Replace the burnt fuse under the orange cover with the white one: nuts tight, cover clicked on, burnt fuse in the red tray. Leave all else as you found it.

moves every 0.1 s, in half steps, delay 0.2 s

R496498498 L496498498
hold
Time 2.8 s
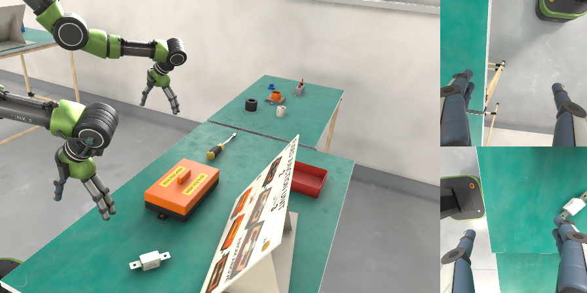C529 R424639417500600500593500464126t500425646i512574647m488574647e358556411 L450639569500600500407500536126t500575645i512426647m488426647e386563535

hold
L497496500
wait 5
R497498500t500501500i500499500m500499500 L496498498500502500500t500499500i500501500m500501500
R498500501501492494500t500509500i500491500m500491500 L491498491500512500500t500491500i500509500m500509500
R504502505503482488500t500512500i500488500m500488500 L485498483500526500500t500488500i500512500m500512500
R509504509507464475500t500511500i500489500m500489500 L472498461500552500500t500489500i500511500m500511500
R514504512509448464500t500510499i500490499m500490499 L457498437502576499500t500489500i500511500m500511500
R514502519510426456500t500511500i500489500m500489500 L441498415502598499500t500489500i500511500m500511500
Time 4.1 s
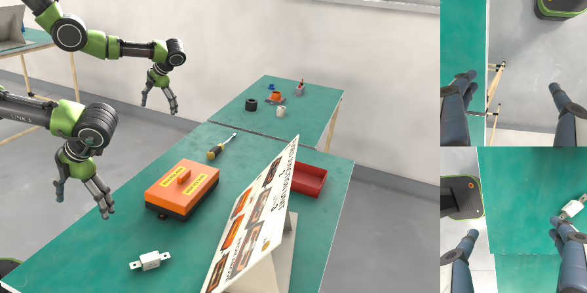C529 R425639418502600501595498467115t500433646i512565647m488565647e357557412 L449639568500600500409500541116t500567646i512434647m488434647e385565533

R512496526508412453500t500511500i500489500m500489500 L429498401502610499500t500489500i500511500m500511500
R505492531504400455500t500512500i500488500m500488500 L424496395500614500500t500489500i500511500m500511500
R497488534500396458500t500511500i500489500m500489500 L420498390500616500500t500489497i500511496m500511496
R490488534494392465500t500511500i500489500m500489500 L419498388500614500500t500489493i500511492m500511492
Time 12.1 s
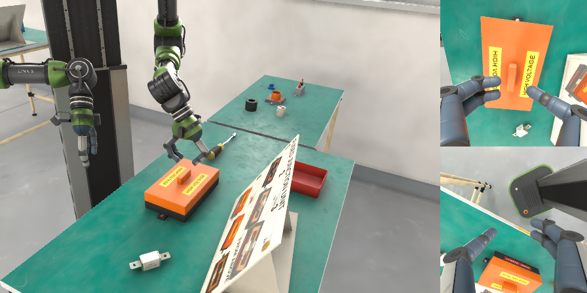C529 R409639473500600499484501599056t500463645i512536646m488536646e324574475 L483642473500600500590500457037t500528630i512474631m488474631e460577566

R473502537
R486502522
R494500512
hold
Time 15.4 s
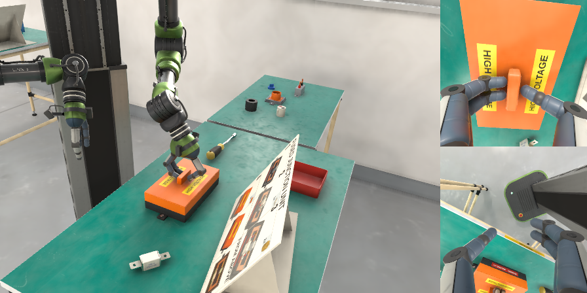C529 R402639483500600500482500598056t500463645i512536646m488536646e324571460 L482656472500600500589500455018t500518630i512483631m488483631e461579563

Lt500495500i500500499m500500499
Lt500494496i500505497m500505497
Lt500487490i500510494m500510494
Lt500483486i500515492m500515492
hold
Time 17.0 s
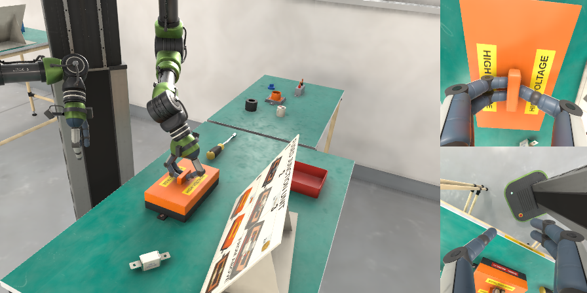C529 R402639483500600500482500598056t500463645i512536646m488536646e324571460 L482656472500600500589500455010t500513628i512486630m488486630e461579563

L500482500
L498480501
L498484501
L500482503
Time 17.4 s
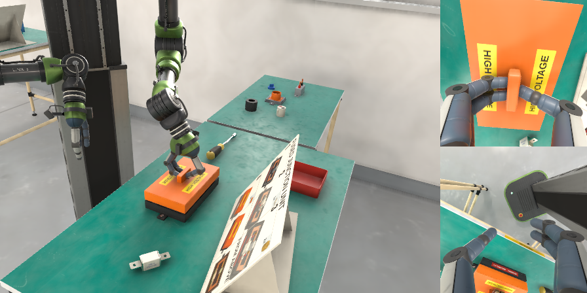C529 R402639483500600500482500598056t500463645i512536646m488536646e324571460 L482654472500600500589500455010t500513628i512486630m488486630e461578563

L501478502
L501472502
L500472500
hold
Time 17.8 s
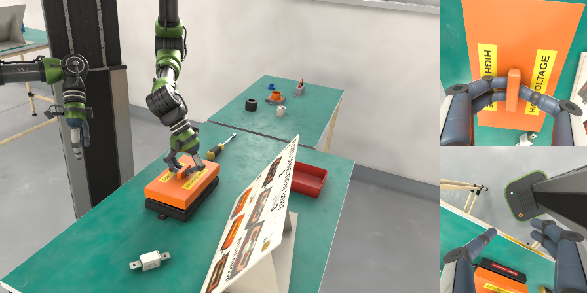C529 R402639483500600500482500598056t500463645i512536646m488536646e324571460 L482651472500600500589500455010t500513628i512486630m488486630e461578564

hold
L500496503
hold
hold
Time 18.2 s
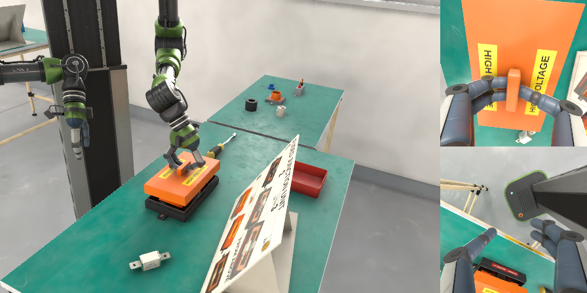C529 R402639483500600500482500598056t500463645i512536646m488536646e324571460 L481648472500600500589500455010t500513628i512486630m488486630e461578565

hold
hold
hold
L500500500
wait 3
L497486500
L493474493
L471466469500504500500
L445468441501506502500
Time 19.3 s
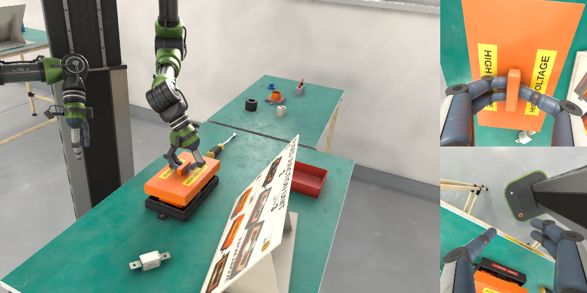C529 R402639483500600500482500598056t500463645i512536646m488536646e324571460 L482648472500600500589500455010t500513628i512486630m488486630e461578565

L420476413501510502500
L404486394501512502500t500485490i500515492m500515492
L395494386502516503500
L391496384501518504500
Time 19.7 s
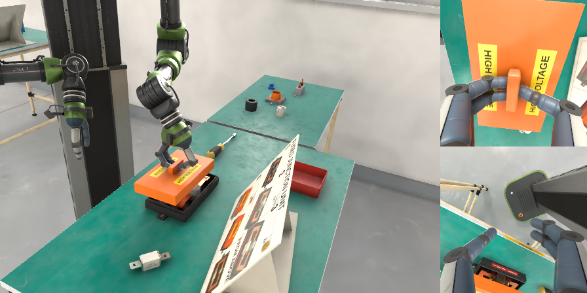C529 R402639483500600500482500598056t500463645i512536646m488536646e324571460 L474643464500600500588500452010t500513628i512486630m488486630e464580558

L390498385501518504500
L391498386501518504500
L396504390501516504500
L406512400501516504500
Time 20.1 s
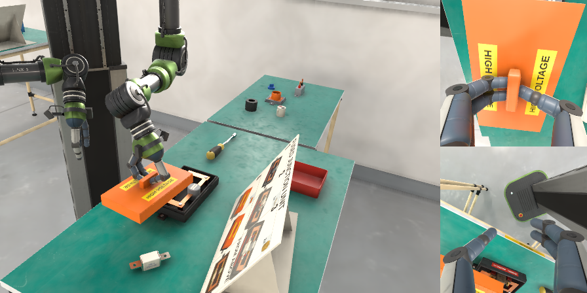C529 R402639483500600500482500598056t500463645i512536646m488536646e324571460 L457643445499600501583502444010t500513628i512486630m488486630e464583538

L428536424500514503500
L451560449500512503500
L475576476500508503500
L490576493500506503500
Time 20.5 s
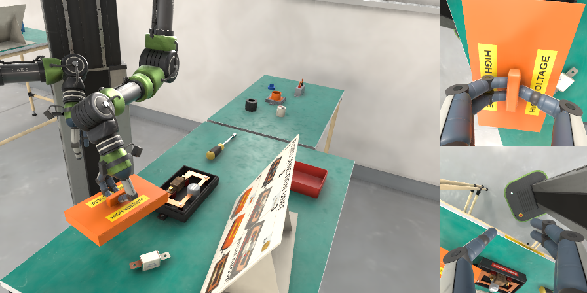C529 R402639483500600500482500598056t500463645i512536646m488536646e324571460 L441645427497600503577504437010t500513628i512486630m488486630e457582519

R502498503 L498566501
L502554503
L502538503
L501524502t500489493i500511494m500511494
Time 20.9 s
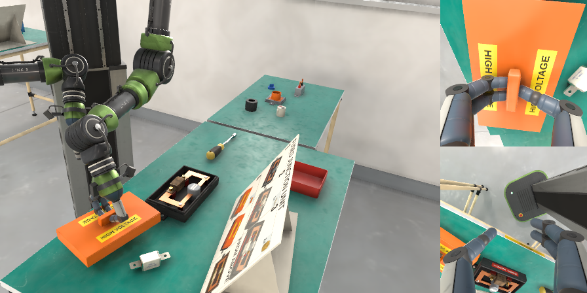C529 R402639483500600500482500598056t500463645i512536646m488536646e324571460 L437658424496600503575505434010t500513628i512486630m488486630e455581513

L501512502t500496498i500504498m500504498
Lt500501500i500499500m500499500
Lt500502500i500498500m500498500
Lt500503500i500497500m500497500
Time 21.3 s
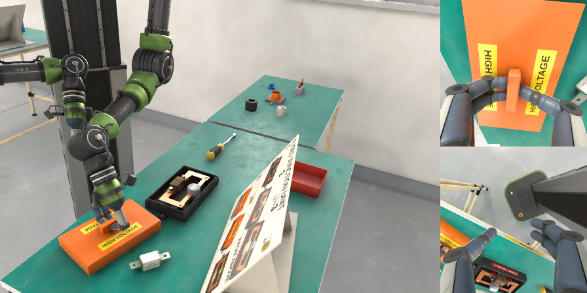C529 R402639483500600500482500598056t500463645i512536646m488536646e324571460 L438663424496600503575505433010t500513628i512486630m488486630e455580511

Lt500504500i500496500m500496500
Lt500513500i500489500m500489500
Lt500511501i500491500m500491500
hold
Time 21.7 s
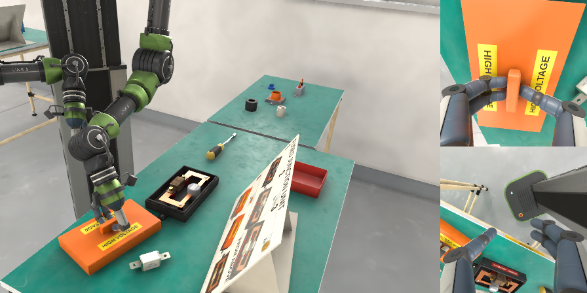C529 R402639483500600500482500598056t500463645i512536646m488536646e324571460 L438663424496600503575505433017t500517629i512482631m488482631e455580511

hold
hold
hold
Lt500501500
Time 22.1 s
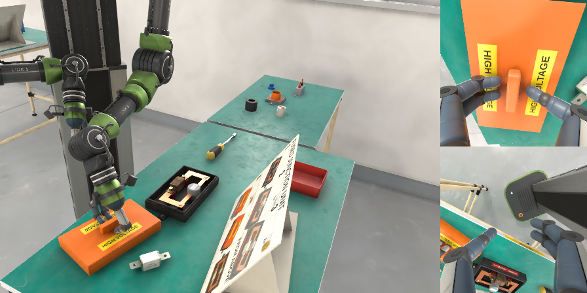C529 R402639483500600500482500598056t500463645i512536646m488536646e324571460 L438663424496600503575505433037t500528629i512474631m488474631e455580511

hold
L501500504
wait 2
L501484504
L504464505
L514432509500496500500
L532410521500490500500
L572416544500482500500
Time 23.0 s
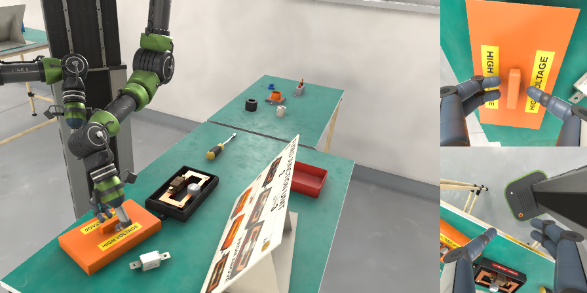C529 R402639483500600500482500598056t500463645i512536646m488536646e324571460 L438660424496600503575505434037t500528629i512474631m488474631e455581513

L607438566500476500500
L633466584500468500500
L643484589499464498500
L647492591500460497500
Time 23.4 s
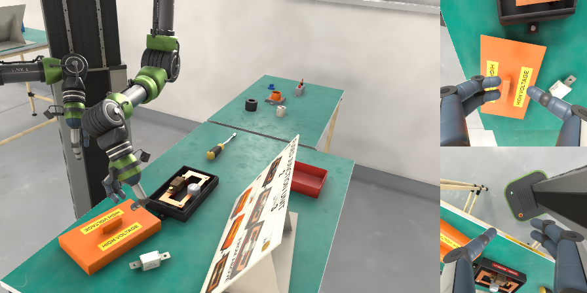C529 R402639483500600500482500598056t500463645i512536646m488536646e324571460 L450648431496600502581505441037t500528629i512473631m488474631e459582522

L647496591500456497500
L646496592500454497500
L646498592500450497500
L646498592502450496500
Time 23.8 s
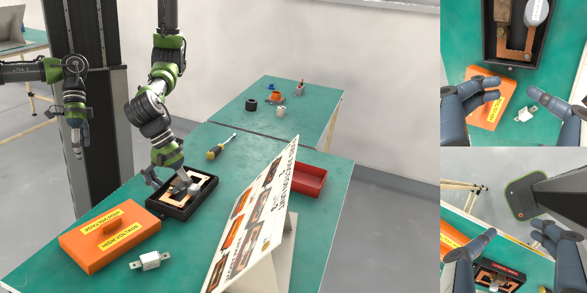C529 R402639483500600500482500598056t500463645i512536646m488536646e324571460 L474646446495600501592505461037t500528629i512473631m488474631e463583536

L647498591502448496500
L647498591501446494500
L647498591501444494500
L648496588501444494500
